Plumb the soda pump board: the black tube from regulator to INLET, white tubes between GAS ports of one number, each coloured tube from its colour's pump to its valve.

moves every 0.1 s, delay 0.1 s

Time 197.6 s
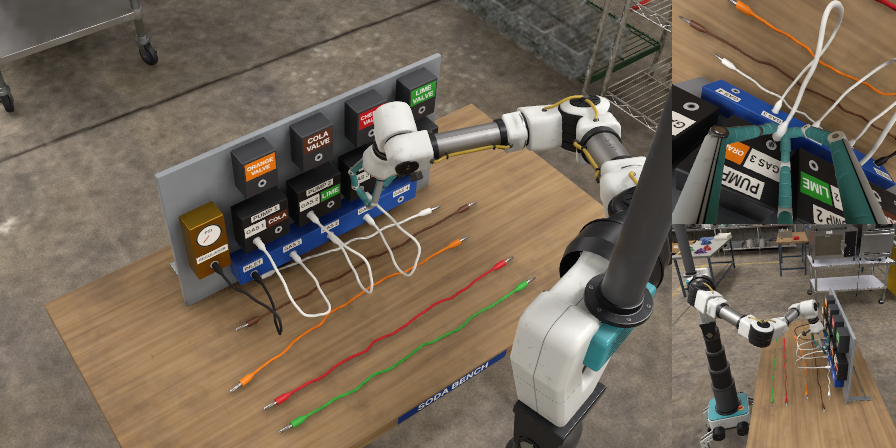C546 R514828582484595525415500447007t500484698i503505697m495505696e617752554

R499500500t500540481i459472470m538475474
R498500502t500541480i457472468m540475472
R497499503
R496498505m539474473
R495497507i457471468
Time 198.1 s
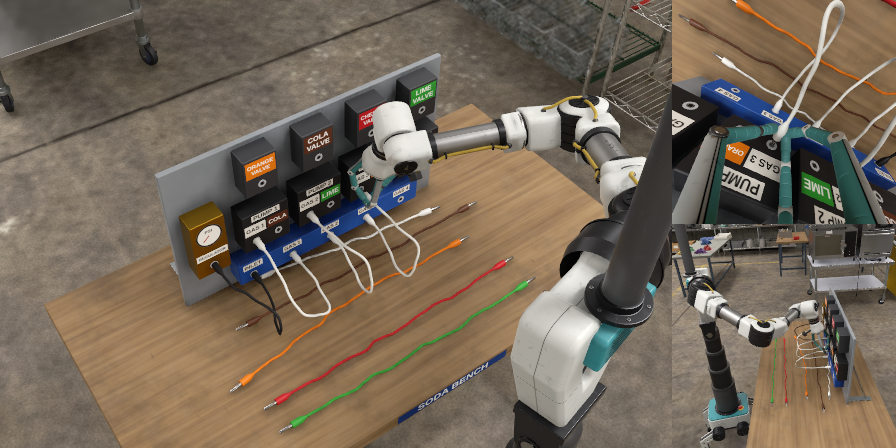C546 R514828582484595525415500447006t500485697i502506697m496506695e617753554

R494497508
R494498507
R495498507
hold
hold
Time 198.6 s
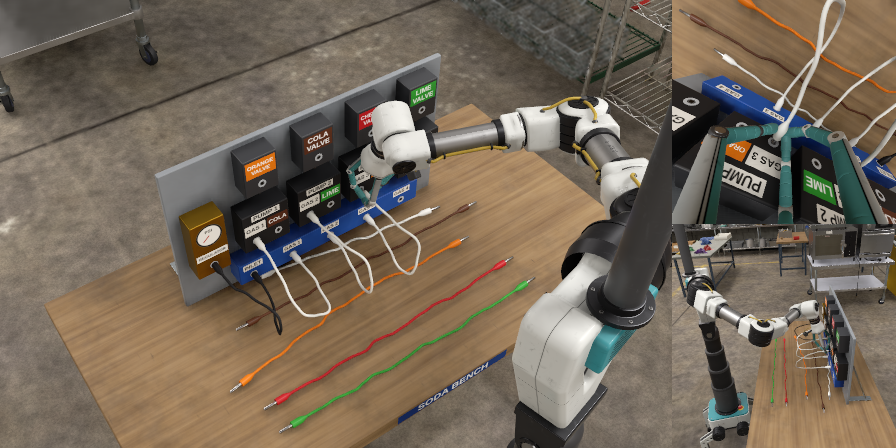C546 R513828584483595526416500446006t500485697i503505697m497505695e616753554

hold
hold
R498498502t500521492i476484487m520486489
R500498499499501499500t500501500i500500501m500500501
R501499498503501502500t500499500i501500500m499500500
R503500495508500505500t500499500i501500499m499500499
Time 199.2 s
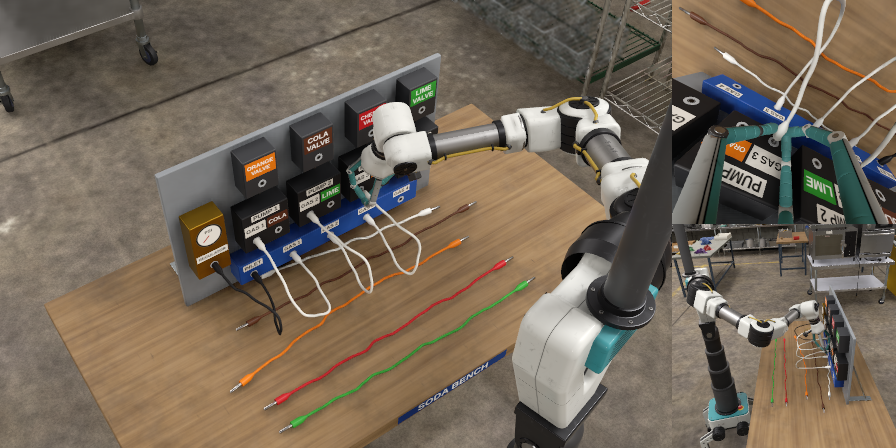C546 R513828584483595527416500446008t500484698i504506699m497506696e616753554

R505501493514500509500
R507501490518499512500
R508503488522499515500
R509503487524499517500i498499500m501499500
R509504487526499518500t500501499i498499499
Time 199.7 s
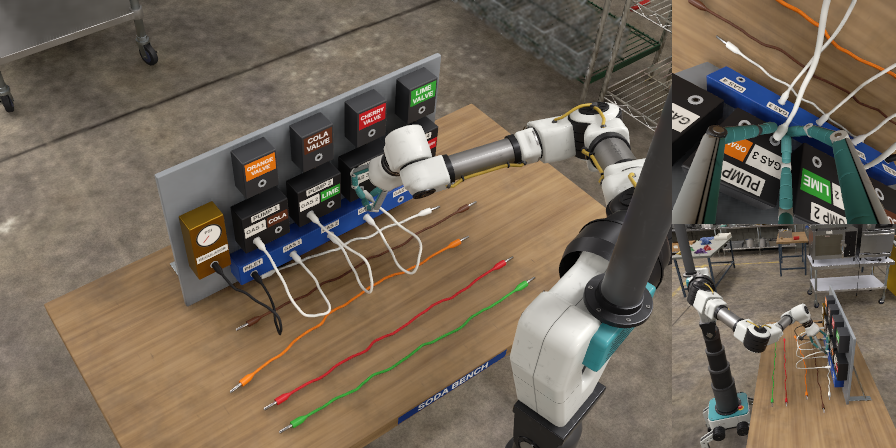C546 R514828583473586544416501446012t500482698i506507698m495507696e624757553

R509504488526499519500i498498499
R509504489527499519500m502498499e525524485
R509504489527499519500
R509504489526498518500t500501500m503496498
R508505490524498517500t500503500i498498499
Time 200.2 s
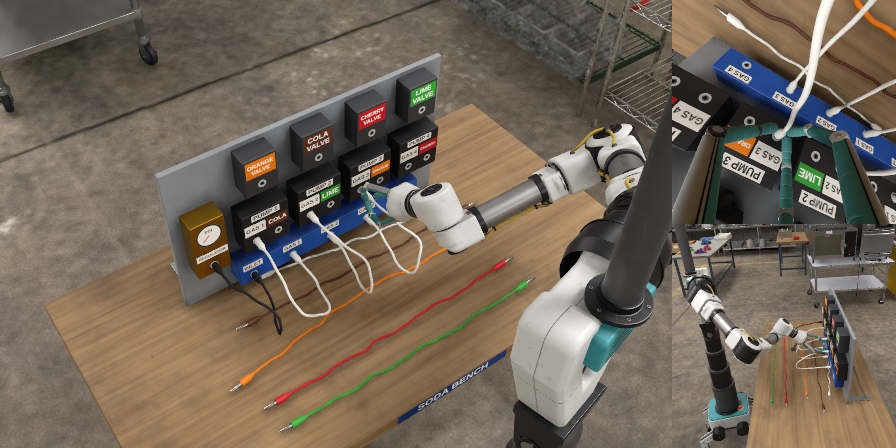C546 R516828581456557569416500446012t500483697i506507698m494508696e634767547

R506505491521498515500t500504500
R504504493518499513500i498498499m503497499
R503502495t500500501i502499500m497501501
Rt500497502i508501501m493503503
R501499497503500502500i510502501m492503503
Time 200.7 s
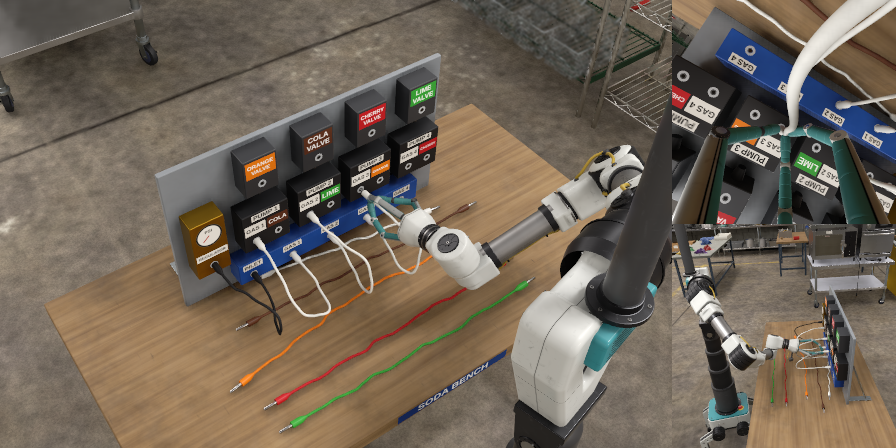C546 R518829579447527580417500445007t500487697i506507698m495505696e637775541

Rt500497501m494502502
Rm496501501
hold
Rt500502501i498499501m501499501
R499499500t500504501i496498501m503498501
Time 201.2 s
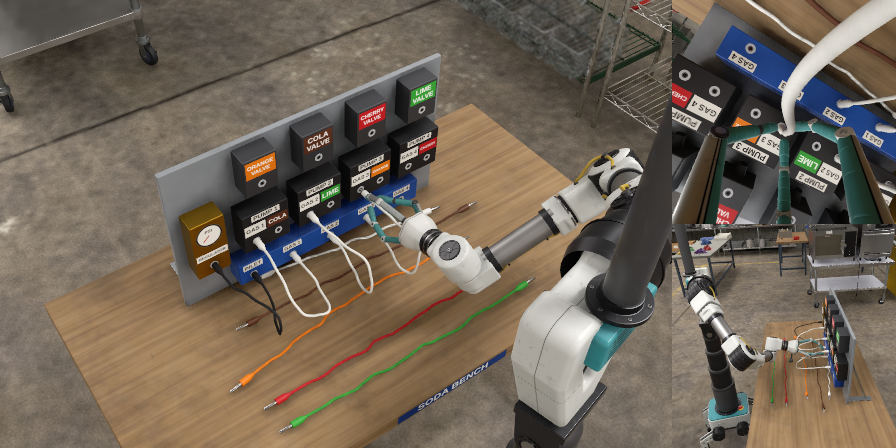C546 R518828579446524581417500445022t500483699i516509699m485509699e637776541

Rt500505500i496498500m504498500
Rt500506500i495497500m505497500
R499498500t500506500i495497500m505497500
R499498500t500505500i495497500m504497500
R499498501t500501500i495497500m505497500
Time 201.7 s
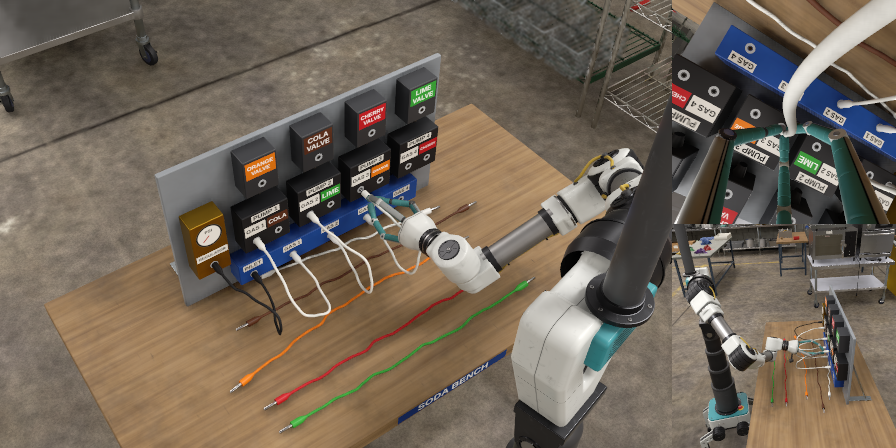C546 R518829580446524581417500445007t500491700i509505700m492505700e636776541

Ri494497499m500499499
Rt500505498i495497498m505497498
Rt500512495i487493494m513493494
Rt500518493i480489490m520489491
Rt500519493i478488489m522487490
hold
Rt500520492i476486488m523486489
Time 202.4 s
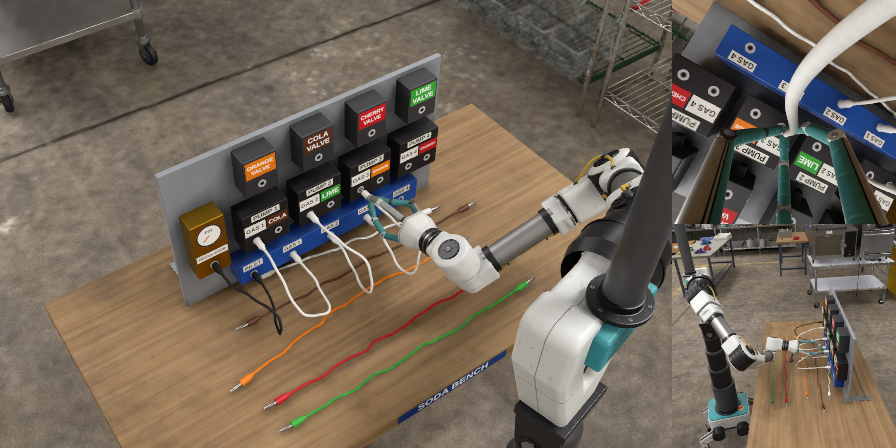C546 R517828580446524581417500445003t500492699i507504700m493504699e636776541

R498499501t500525489i469483484m530482484
R498499502t500526489i469482483
R496498505
R494498509
R491498512
R490498515m530482484
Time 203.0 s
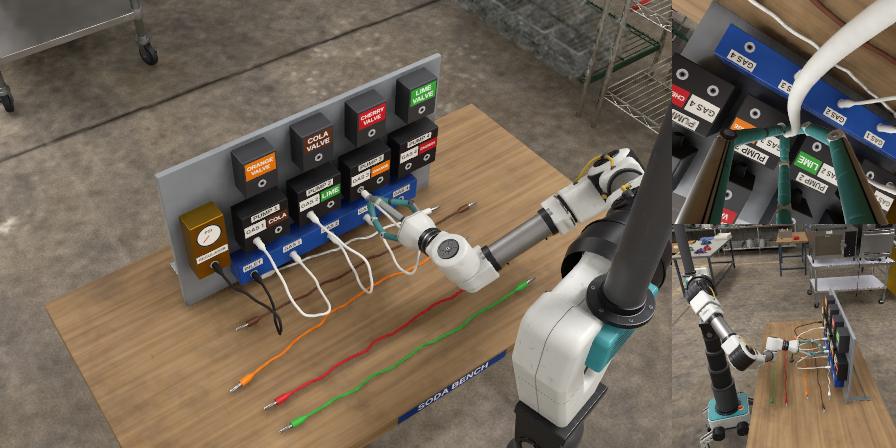C546 R517828580446524581417500444003t500492699i507504699m494504699e636776541

R488498517t500526489e493495505
R487499518
R490499514i468482483
R491499513
R493499510
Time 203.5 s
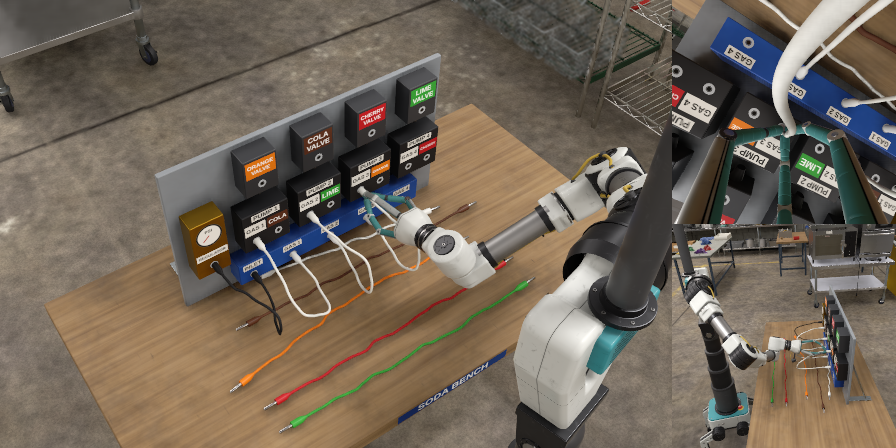C546 R515828582446524581417500444003t500492699i507504699m494505699e634776542

R496499506
R498499503
R500499501
hold
R500499501
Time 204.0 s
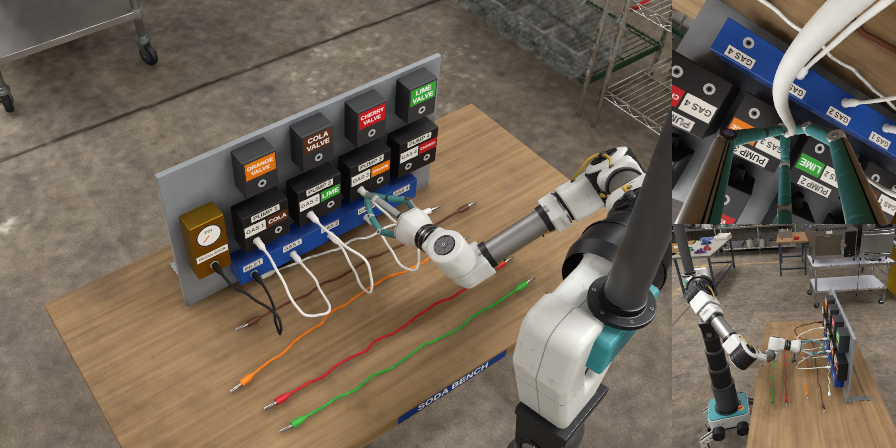C546 R515828582446524581417500444003t500492699i507504699m495505699e635776542

R499499501
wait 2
Rt500524490i471483484m527482485
R498499502t500510495i485491492m513490493
Rt500491499i505503498m493502499
R500499500t500482500i515509500m483508501
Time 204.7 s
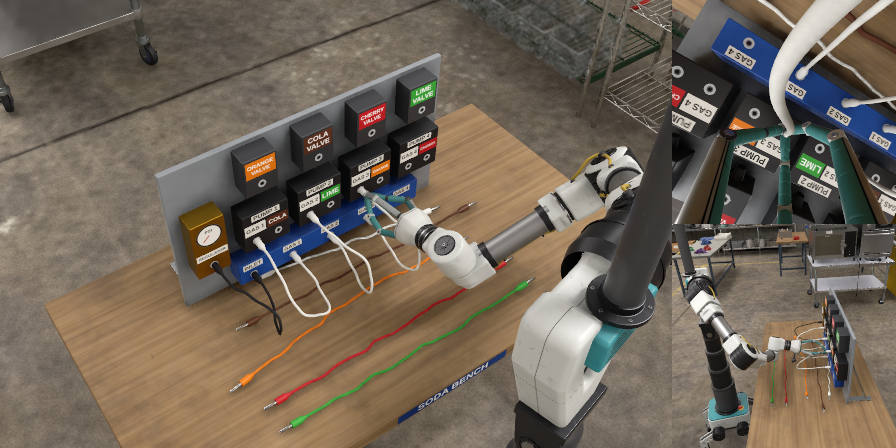C546 R516828582446524581417500444003t500492699i507504699m495505699e635776542

R506496493t500481502i517511501m481509502
R513493482t500490502i512507502m488507502
R523487468499500499500t500498500i503502500m497502500
R532481461497501499500t500501500i499500500e525490500
R543473466488505497500i499499500e533478503
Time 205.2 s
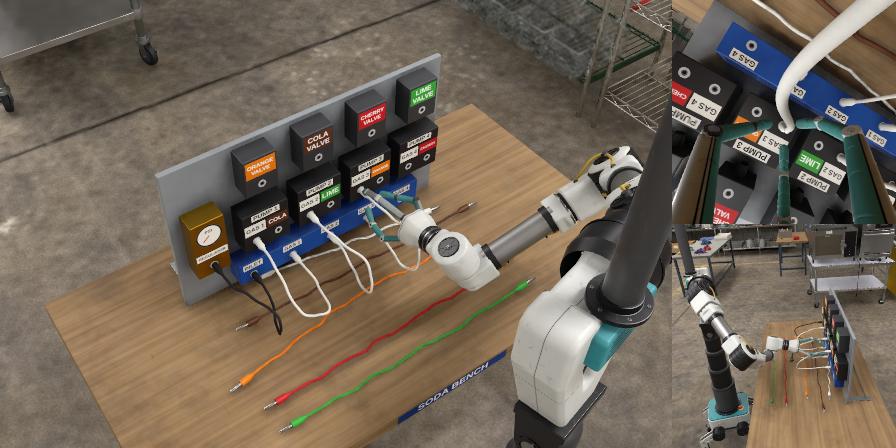C546 R518827579446524581417500445042t500473700i524514699m476514700e637775541

R552470480479510495500e539465506
R551478503471514495500
R545491522467517496500
R535505533465520500500
R527514537466523503500
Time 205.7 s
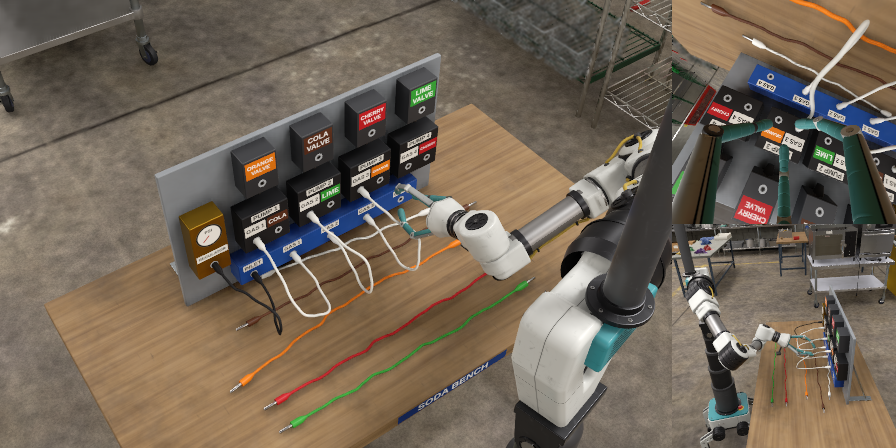C546 R537821573458548577410490457040t500473700i523513699m477513699e651764543

R522520534467525505500
R519524532469527506500
R517526530470529507500
R515528529471530507500
R514530529471531507500
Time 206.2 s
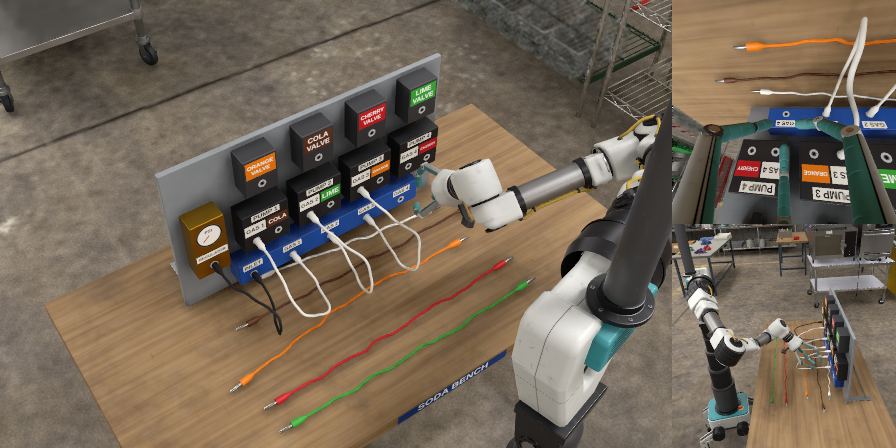C546 R548831586476576560404472497040t500473700i523513699m477513699e654756545

R512533530472531507500e489499505
R511536531473530508500
R509539532475529508500
R505539533478525508500
R501539531482521507500
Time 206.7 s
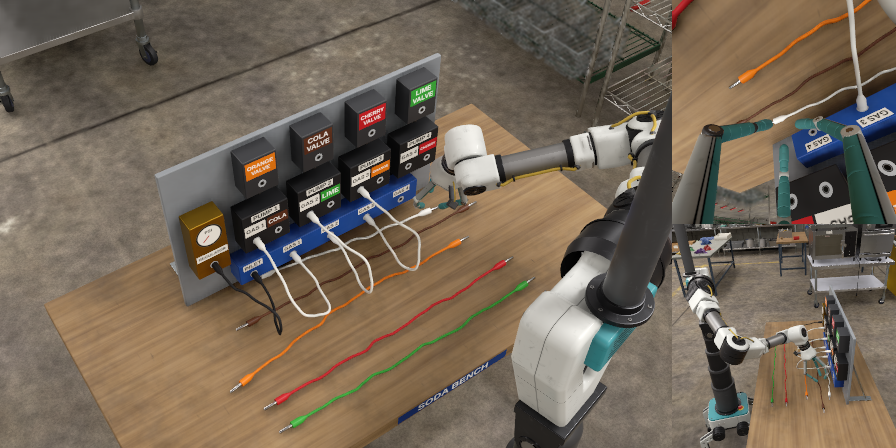C546 R554846597486593535416470546040t500473700i523513699m477513699e649757546

R498533526489514505500
R495525519494508503500
R496515511
hold
hold
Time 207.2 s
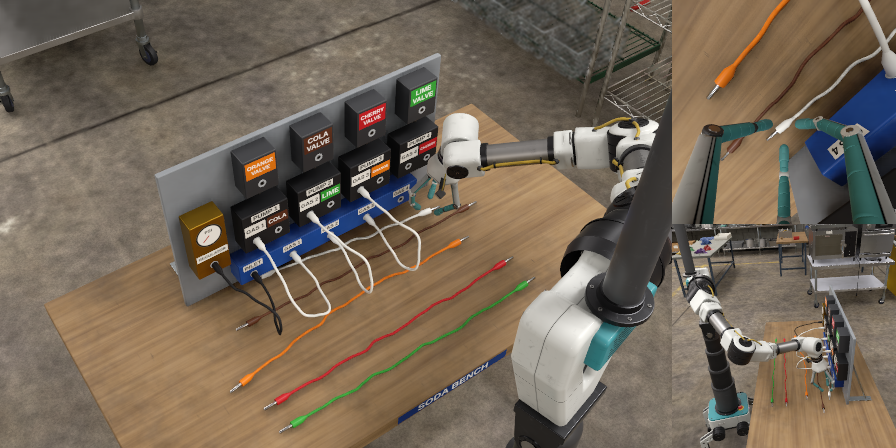C546 R553859606485596522429474566040t500473700i523513699m477513699e641762547

hold
hold
R499501500500503501500t500504500i498499500m502499500
R497503502499506501500t500506500i496498500m504498500
R496506504499506501500i496498500m504498500
R495509505i498499500m501499500
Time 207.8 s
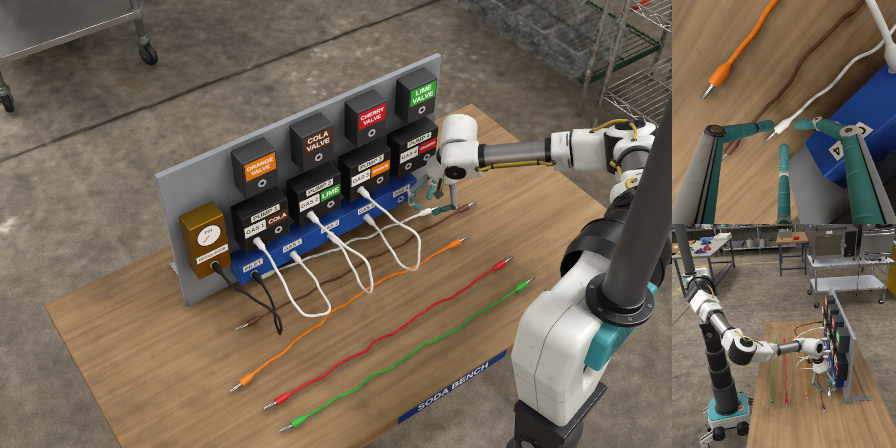C546 R553860607485596522431474568035t500477700i521512699m479512699e640763547

R494511505t500507498i492495498m508495498
R496512505t500500499i499500500m501499500
R497512503t500498501
R498511502t500496501i503502501
R500508500497503499500
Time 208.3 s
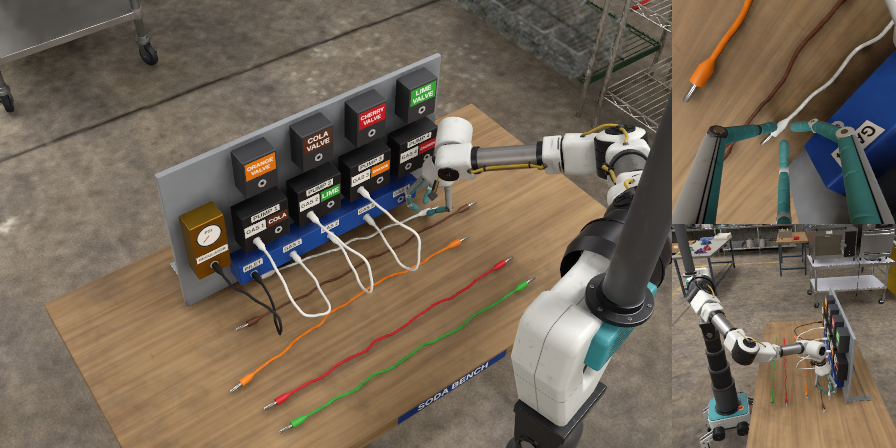C546 R551865610485596522434474570026t500480699i517510699m483510699e636766547

R501504498494506497500
R501501495491510496500
R502501493490513496500
R504500493490515496500
R505500492491517496500
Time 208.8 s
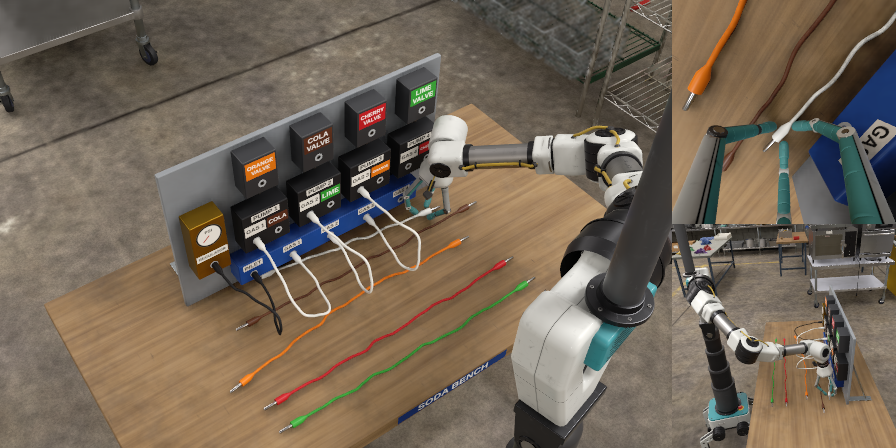C546 R552867609490598515439482577028t500480699i518510699m482510699e631767547

R506500491492517497500t500498501
R505500491494516498500e493499501
R503499493496513499500t500497501
R502499496498509499500
hold
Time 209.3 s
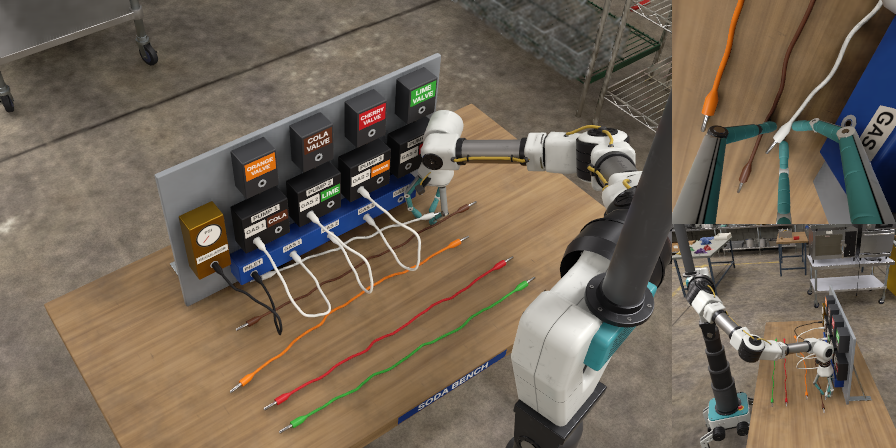C546 R554868606495600506457492590028t500480699i518510699m482510699e627767548

hold
hold
hold
R500500498t500504500i496497500m503498500
R500500497t500505500
R500497497t500505500i496498500m504498500
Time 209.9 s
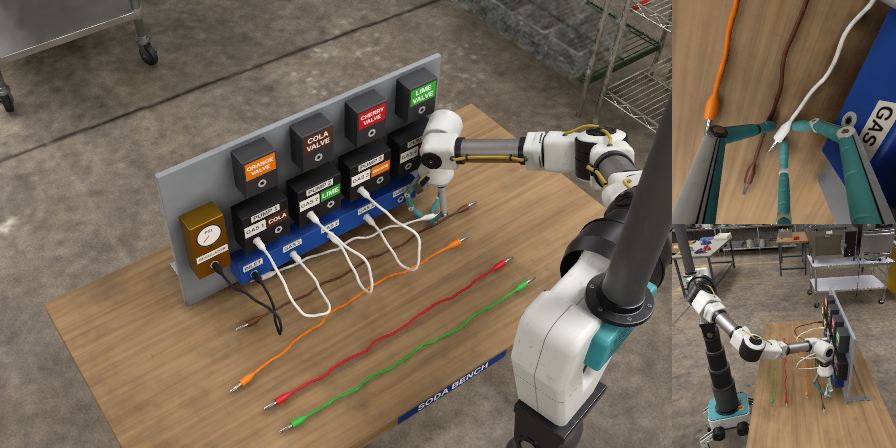C546 R554868606496600506461493592027t500480700i517510699m483510699e627767548

R500494498t500505500i496498500m504498500
R500488499t500499500i500499500
R500483499t500504498i495497498m504497498
R500480498t500514495i484490493m514491494
R500480498t500524491i474485488m524485489
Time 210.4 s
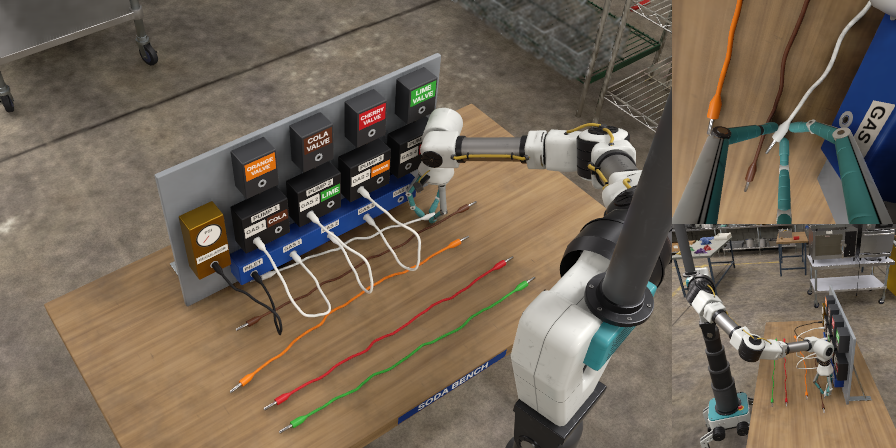C546 R554865605496600506461493592018t500484699i513508699m487508699e628766548

R500485499t500526490i474482487m524483488
Rt500527489i481481489m517484491
Rt500526490i483480490m521484489
Rt500524491i484479490m520484489
Ri483478489
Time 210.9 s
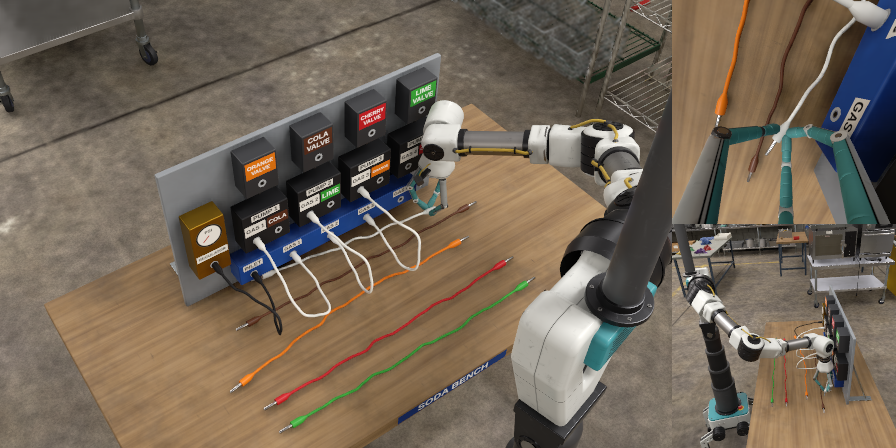C546 R554861605496600506461493592007t500487698i505508697m496507697e629765549

Ri477482487m518483489
R500498498
hold
hold
hold
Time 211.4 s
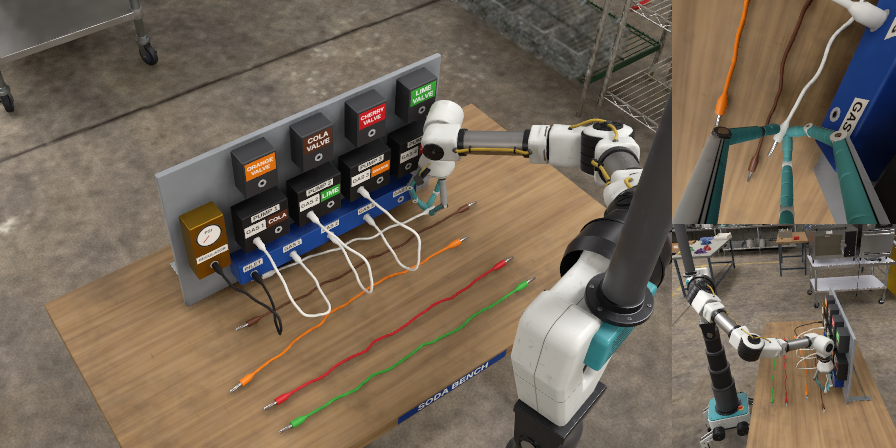C546 R554861605496600506461493592007t500487698i506507698m498508696e629765549

Rm517482489
hold
R501497498
R504494493
R509489487
R517485476501499500500m517481489
R525482467501498499500
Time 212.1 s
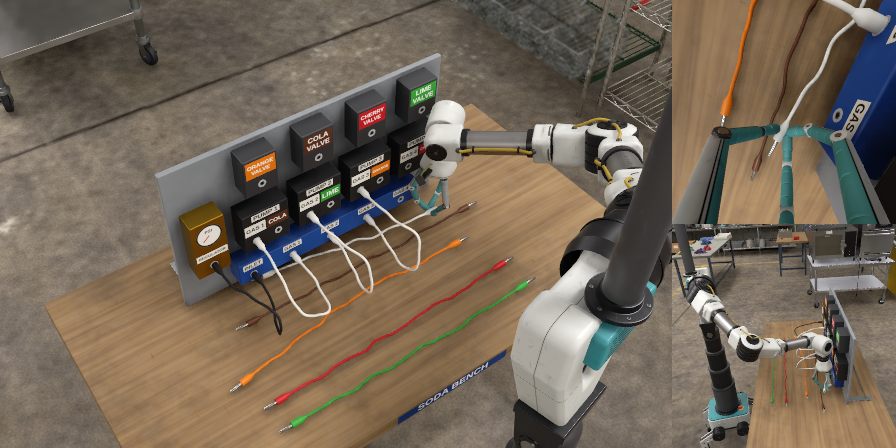C546 R555859603496600506461493592007t500487698i505507698m498508696e631764549

R534480457501496497500
R541478450501494495500
R547477447502492493500t500523492m517480488
R551475448503491492500
R553472453503490491500
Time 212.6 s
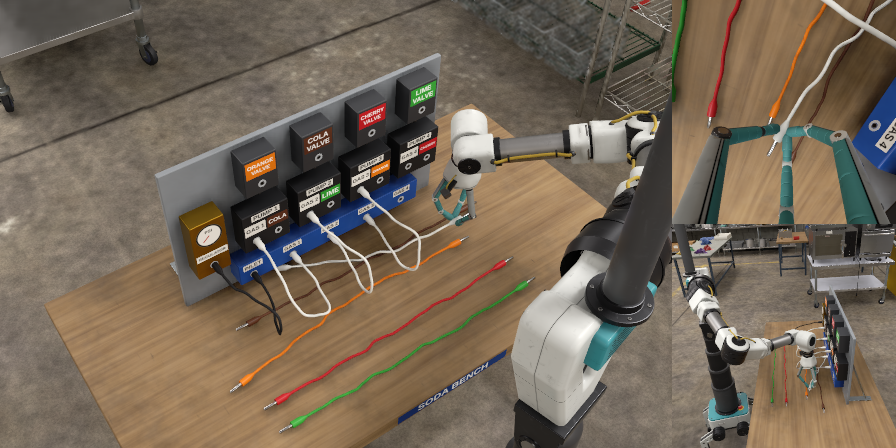C546 R569851586501600509454493589007t500487698i505507698m497507696e649757546

R556468460503489490500
R556462471504488490500
R557457482505487490500
R556453495505487490500
R555451505506487489500
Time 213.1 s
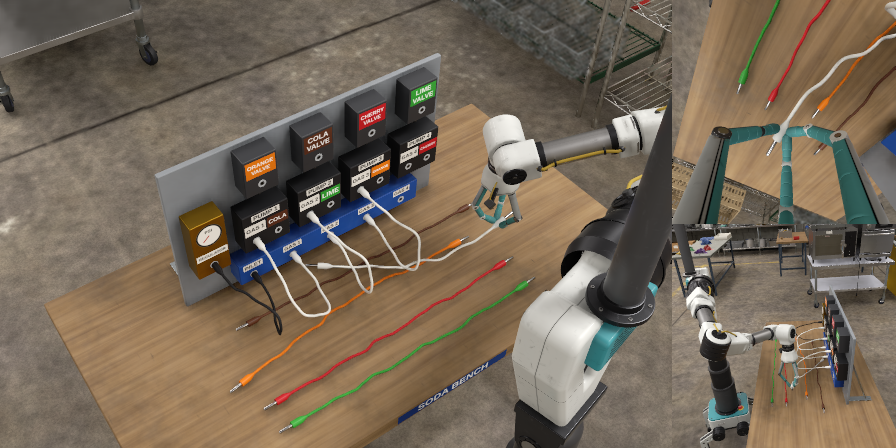C546 R592838574512598516440494580007t500487698i505507698m497507696e667742541

R552449514506487490500i477483487m517479488
R550448520507487490500
R548448524507487490500
R547448526508487491500e527462474
R546448528508488491500e527463472
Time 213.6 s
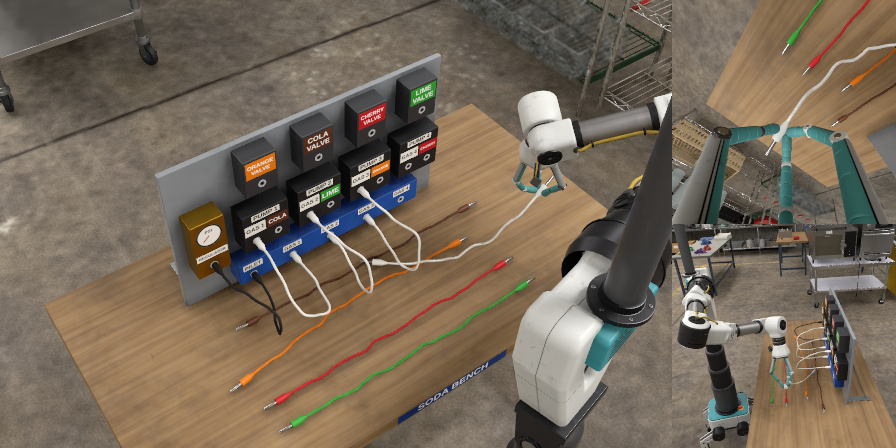C546 R613818581521594527426497568007t500486698i505507698m497507696e679724533

R547448528508489492500
R547448527507489493500
R546447527507490493500
R545446526507491494500
R542445523506492495500
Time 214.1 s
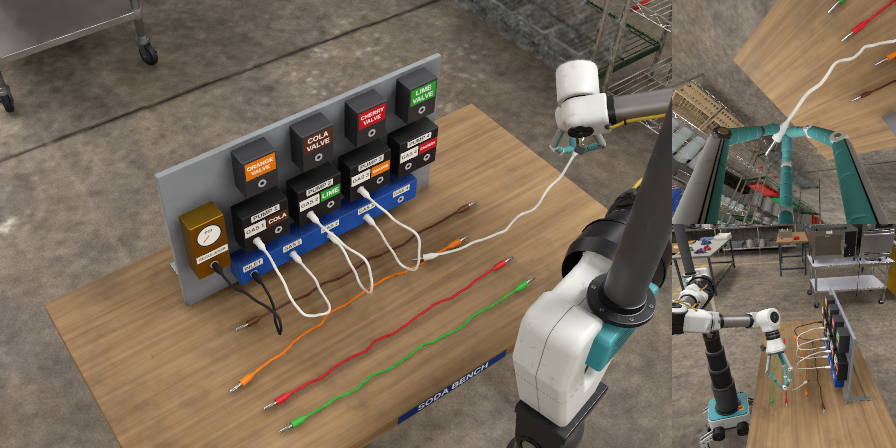C546 R632798593525589539417499555007t500486698i505507698m497507697e689709521

R532447514505494496500t501523492m518478487
R518453503
R494471492502498499500e504497493
R471491486501498499500
R450512486499494500500
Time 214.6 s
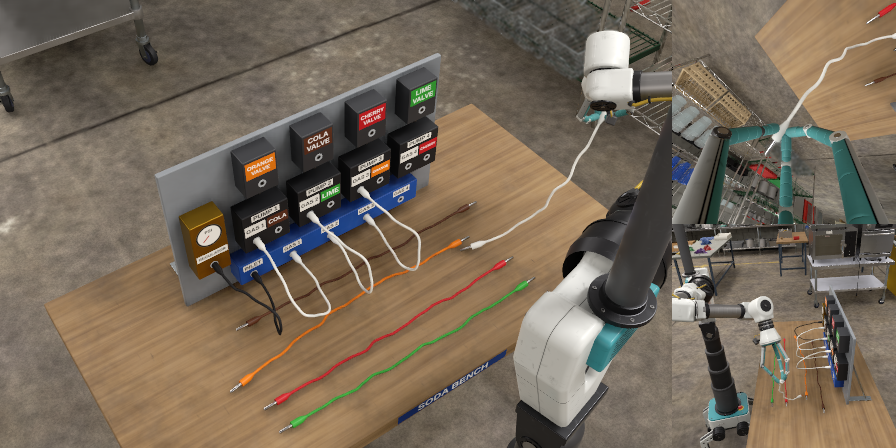C546 R640781596526585545413500550007t500486699i504507698m497506696e694700510

R437528490498490501500
R430538494496484502500
R429544497495480502500
R430547498494475502500
R431549498493472502500
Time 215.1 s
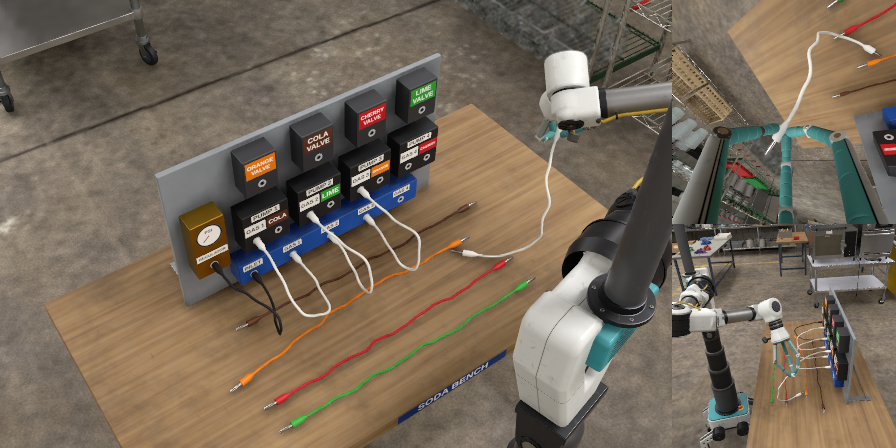C546 R615793595517587546406500534007t500486699i505507698m497506696e687712524

R433550497492470502500
R435552495492469501500
R437554493492468500500
R438556491492468499500
R439557489492468499500t501523492m518477487
